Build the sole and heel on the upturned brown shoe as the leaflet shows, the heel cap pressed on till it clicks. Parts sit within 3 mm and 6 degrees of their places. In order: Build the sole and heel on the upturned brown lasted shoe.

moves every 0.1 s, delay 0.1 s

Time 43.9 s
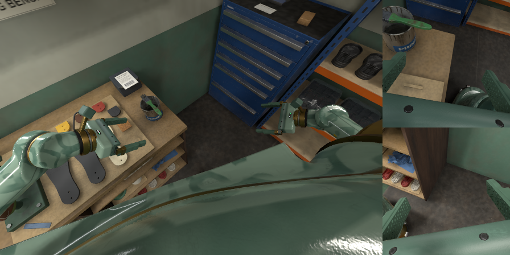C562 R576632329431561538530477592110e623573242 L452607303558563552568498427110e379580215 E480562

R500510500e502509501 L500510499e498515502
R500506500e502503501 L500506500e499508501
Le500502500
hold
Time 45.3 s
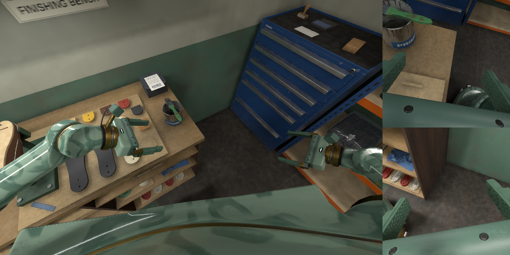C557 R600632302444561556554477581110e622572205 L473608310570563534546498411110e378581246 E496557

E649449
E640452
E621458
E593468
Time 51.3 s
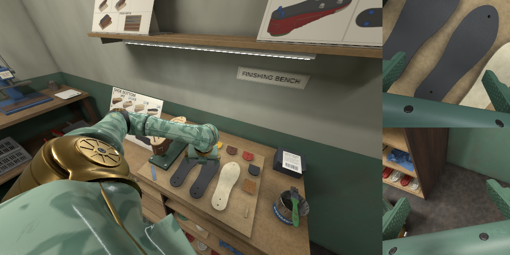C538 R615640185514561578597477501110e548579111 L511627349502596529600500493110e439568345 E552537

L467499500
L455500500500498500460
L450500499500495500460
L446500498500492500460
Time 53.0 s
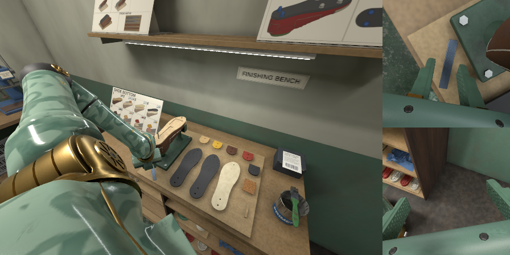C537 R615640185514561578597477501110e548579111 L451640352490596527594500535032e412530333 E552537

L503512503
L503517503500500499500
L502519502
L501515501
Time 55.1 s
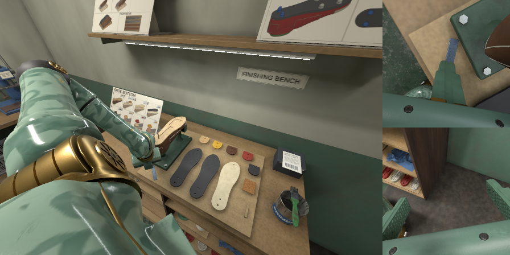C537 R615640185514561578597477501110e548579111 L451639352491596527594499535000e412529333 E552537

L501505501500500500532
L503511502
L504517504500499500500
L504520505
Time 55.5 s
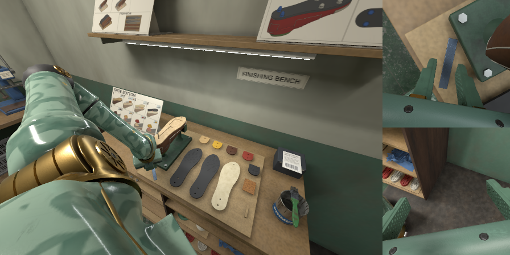C537 R615640185514561578597477501110e548579111 L452643353491596527593499536032e413534335 E552537

L502518503
L501514500
L500509499
L500504500
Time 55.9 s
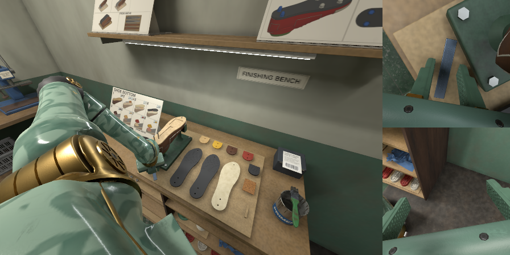C537 R615640185514561578597477501110e548579111 L453650353491596527593499536032e414539336 E552537

L500501500
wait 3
L500500500500499500468
hold
hold
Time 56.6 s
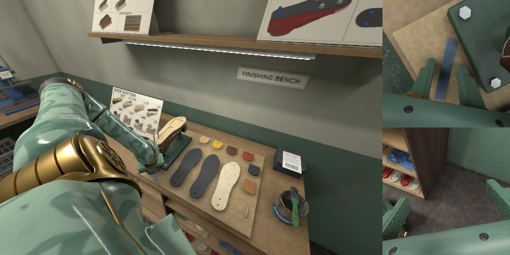C537 R615640185514561578597477501110e548579111 L453650353490596527593499537018e414540336 E552537

hold
hold
hold
L500492500
L499483499
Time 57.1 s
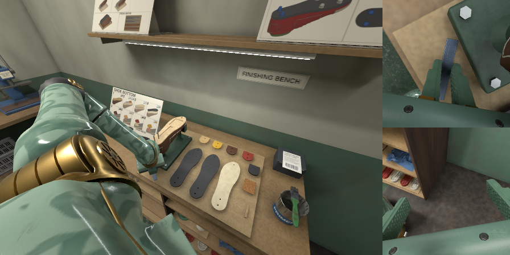C537 R615640185514561578597477501110e548579111 L453650353490596527593499537015e414539336 E552537

L496471495
L492462493
L488456498
L486453504499501500500e494451477
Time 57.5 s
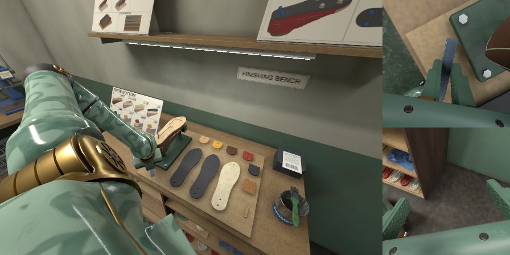C538 R615640185514561578597477501110e548579111 L451636352490596527593499537015e411523331 E552537

L487453510499503500500
L489453516499506500500
L493454521499511500500
L499455525499516500500e511462478
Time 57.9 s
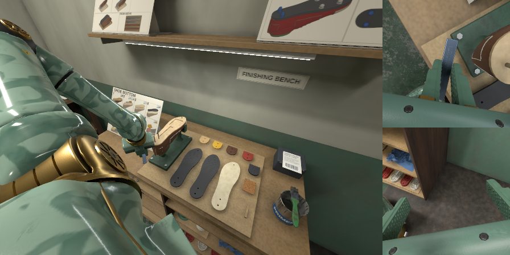C537 R615640185514561578597477501110e548579111 L445616357492596527595499530015e413502320 E552537

L508459528499521500500e508476483
L515463532499524499500e502490490
L523472533499525499500
L530479535500525500500
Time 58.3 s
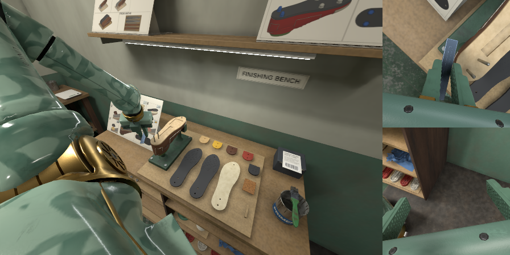C537 R615640185514561578597477501110e548579111 L448600368500596527600499504015e415495315 E552537

L535490534501524500500
L537499532502524499500
L532513527502520499500
L524523520502516499500
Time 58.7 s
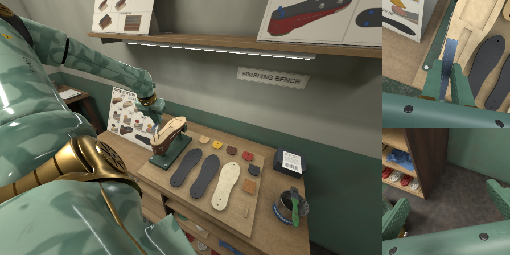C538 R615640185514561578597477501110e548579111 L465595384511596525593499463015e414510327 E552537

L514524511502510499500
L506518504502505500500
L501510500
hold
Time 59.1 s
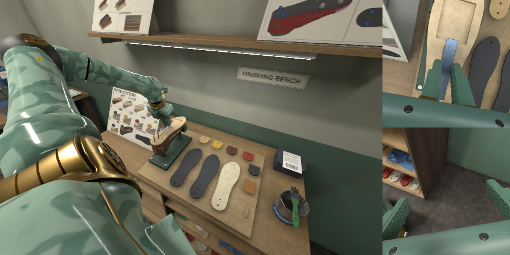C538 R615639185514561578597477501110e548579111 L470604389515596525587499451015e415518331 E552537

hold
hold
L499503497
L498507495
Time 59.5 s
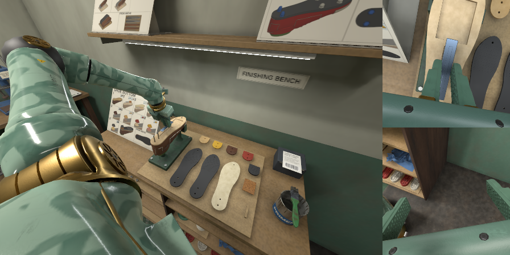C538 R615640185514561578597477501110e548579111 L470605388515596526587499451015e415518332 E552537

L497510494
L496511494
L498508496
L499506498
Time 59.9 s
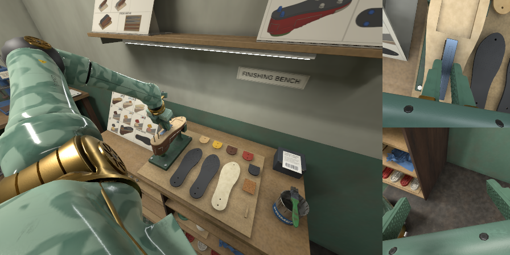C538 R615640185514561578597477501110e548579111 L469609386515596526587499451015e414518332 E552537

L500504499
L500502500
L499501500
hold
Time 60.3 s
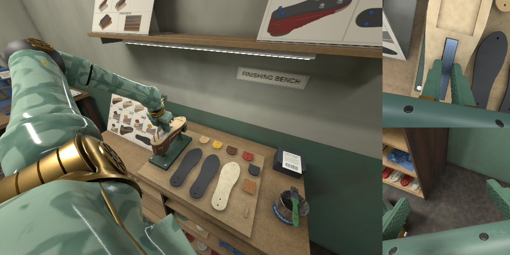C537 R615640185514561578597477501110e548579111 L469611386515595526587499451015e414519332 E552537

hold
L500500500
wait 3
L500500500500500500511
hold
hold
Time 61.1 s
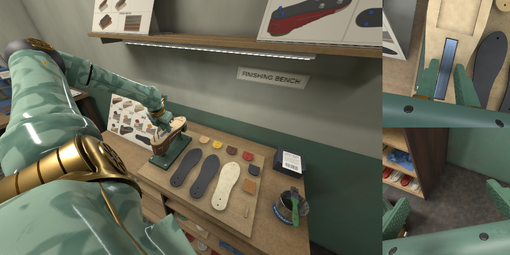C537 R615640185514561578597477501110e548579111 L469611386515596526587499451026e415519332 E552537

hold
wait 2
L502493499
L506485496
L519480490
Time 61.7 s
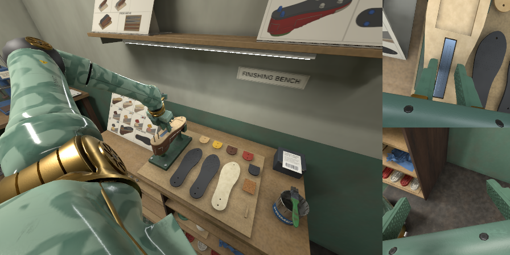C538 R615639185514561578597477501110e548579111 L470608385515596526587499451026e415517331 E552537

L532481483
L541488478
L542495477
L527499485e505521511
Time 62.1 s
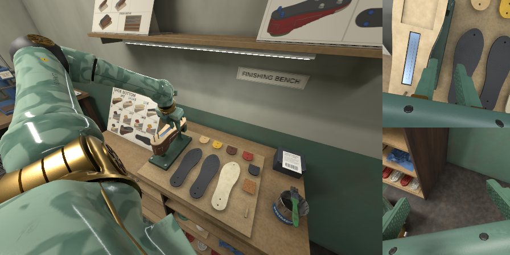C537 R615640185514561578597477501110e548579111 L486602376514596526587500452026e418519335 E552537

Le497519504
L501500499500500499540e495516501
L514503492e499534507
L534507482
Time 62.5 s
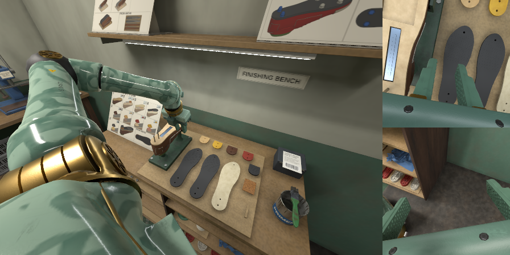C537 R615639185514561578597477501110e548579111 L490602375515595526588500452044e417525336 E552537

L544511477e521595515
L544513477e534589510
L546514476
L548516475
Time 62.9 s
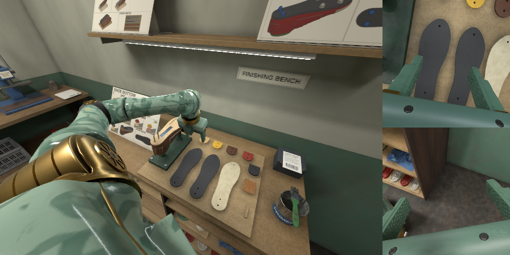C538 R615639185514561578597477501110e548579111 L511608363515595526587499452066e431566342 E552537

L547516476501500499500
L546517475
L544517476
L545517476
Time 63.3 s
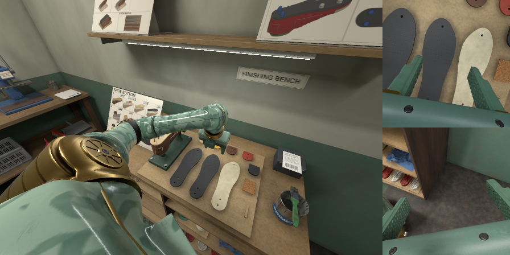C538 R615640185514561578597477501110e548579111 L531615353516595526587499452066e452580342 E552537

L544517476501501500500e546524489
L544518476501501499500e544522485
L544519476e542519483
L542521477
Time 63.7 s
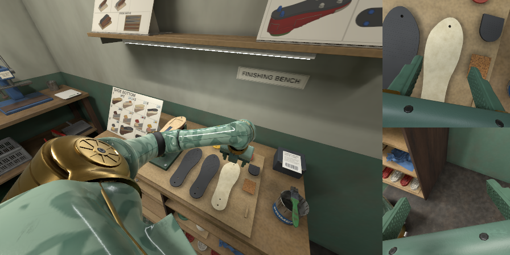C538 R615639185514561578597477501110e548579111 L548622344516595527587499451066e467587338 E552537

L538526479
L534530482
L522528488
L510523494
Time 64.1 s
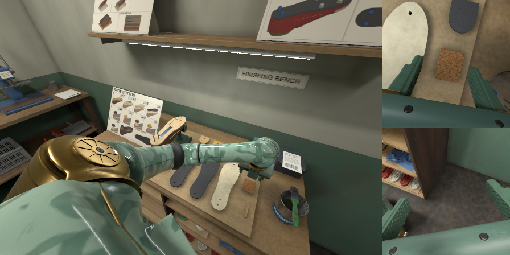C537 R615639185514561578597477501110e548579111 L565634335516595527587500451066e485594328 E552537

L502515498
hold
hold
hold
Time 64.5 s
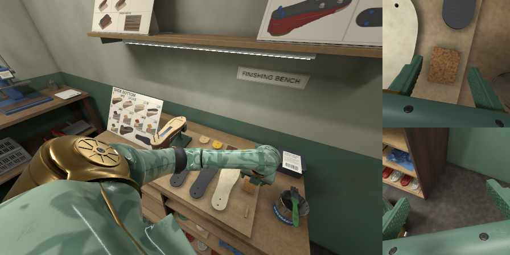C537 R615639185514561578597477501110e548579111 L566638334517595527587499451066e485595327 E552537

hold
hold
L500505500
L500511500
L500517499
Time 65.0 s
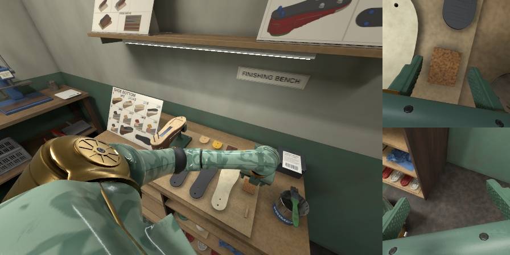C537 R615639185514561578597477501110e548579111 L566640334517595527587499451066e485596327 E552537

L500519499501500500500
L500515500
L500508500
L499503500
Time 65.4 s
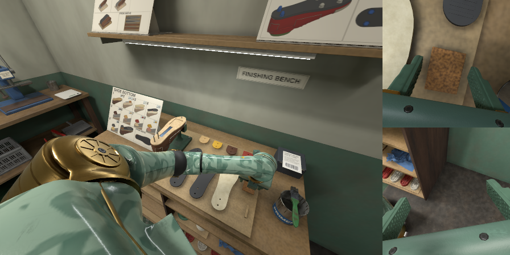C537 R615639185514561578597477501110e548579111 L566647334516595528587500451066e485597325 E552537

hold
hold
L500500500500500500469
hold
L500499499
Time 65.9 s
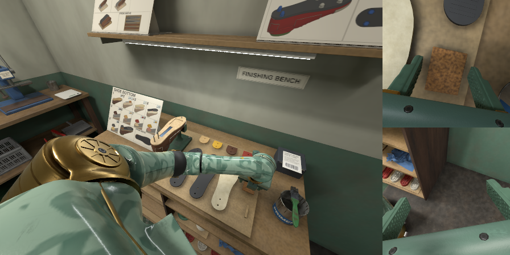C537 R615639185514561578597477501110e548579111 L566647334516595528587500451066e484597325 E552537

hold
hold
hold
L498491502
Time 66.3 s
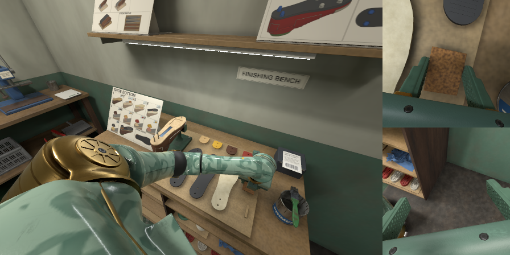C537 R615639185514561578597477501110e548579111 L566647334516595528587500451049e485597325 E552537

L495482505
L486473512
L476468520
L468468526
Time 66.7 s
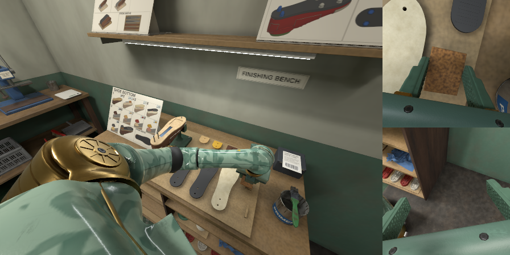C537 R615639185514561578597477501110e548579111 L560636339517594528587499451049e479594331 E552537

L463471529
L461474531e464484517
L460475533e462483515
L460476533
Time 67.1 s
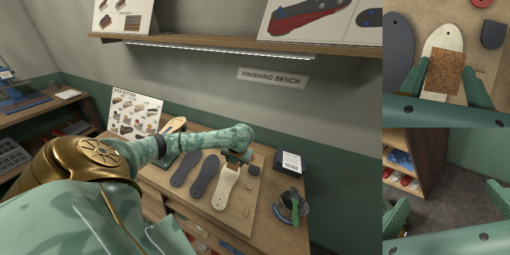C537 R615640185514561578597477501110e548579111 L544625352517594528587499451049e464587339 E552537

L459477533499499500500
L460478533
L460478533
L460478533
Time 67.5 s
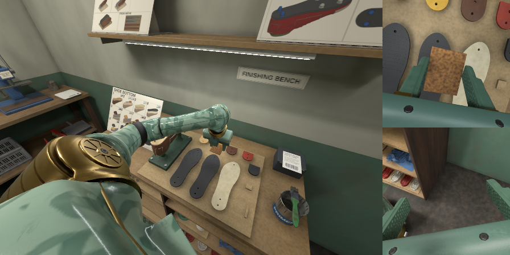C538 R615640185514561578597477501110e548579111 L529616365517595528587498451049e451579342 E552537

L460478533
L460478533e467475499
L460478533
L460480533500500500500
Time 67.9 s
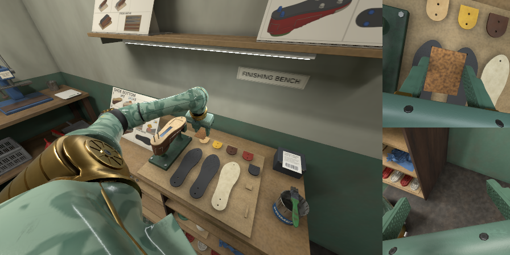C538 R615639185514561578597477501110e548579111 L509605382517595527587498451049e432564343 E552537

L460482533
L459485534
L458490534
L461501532
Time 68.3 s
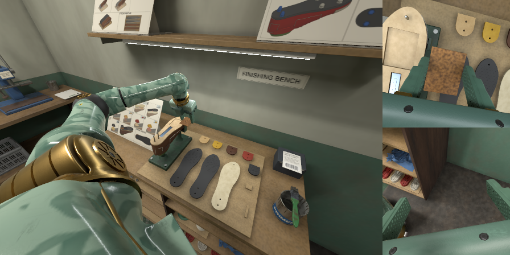C538 R615639185514561578597477501110e548579111 L491599396517595527587498451049e422550341 E552537

L465512528
L477518519
L489517509
L496511503
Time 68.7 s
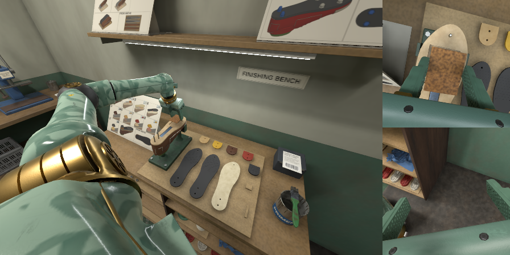C538 R615639185514561578597477501110e548579111 L481606405517595527587498451049e420546340 E552537

hold
L500500499
hold
hold
hold
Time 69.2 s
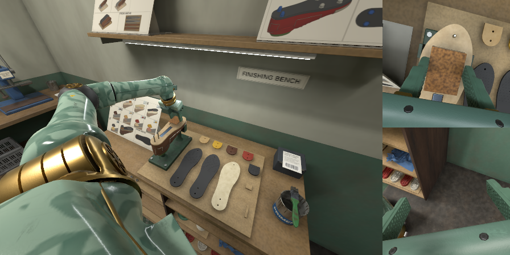C538 R615639185514561578597477501110e548579111 L480607405517595527587498451049e419546340 E552537

L500504500500501499500
L500507500499501499500
L500507500
L500506500499500499500
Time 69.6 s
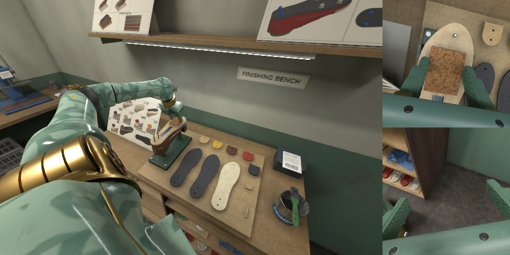C538 R615639185514561578597477501110e548579111 L480609405518595526587497451049e420547340 E552537

L500504500
L500503500
hold
hold
